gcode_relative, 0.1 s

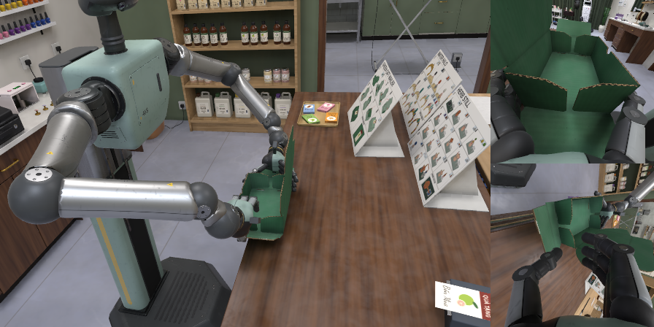R 476 -238 161, -1 78 -62, -1 62 78, 30, tips 0 -25 145, 23 23 147, 0 22 146, -23 23 147. L 472 95 39, 1 -97 -24, -100 -2 4, 126, tips 0 89 137, 23 -94 133, 0 -89 137, -23 -88 138. Base. Camera 707 -989 819, -24 82 -53, 97 23 -8

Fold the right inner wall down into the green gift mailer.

T1 G91 G1 X0.5 Y-7.1 Z-11.2 A4.3 B-0.1 C0.0 S29.6
